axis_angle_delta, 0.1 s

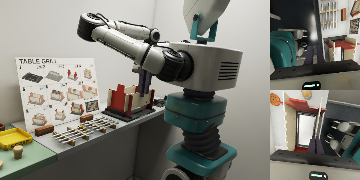R 387 -7 122, 0 0 -100, -98 -20 0, 4. L 261 112 183, 0 0 -100, 98 20 0, 13. Base. Camera -397 847 397, 68 -70 -21, -69 -71 12

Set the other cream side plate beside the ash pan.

right position: 0.0 0.0 0.0; rotation: -0.72 -0.59 0.36 0.1; gripper: 0.0
left position: 0.0 0.0 0.0
base: 0.0 0.0 0.0
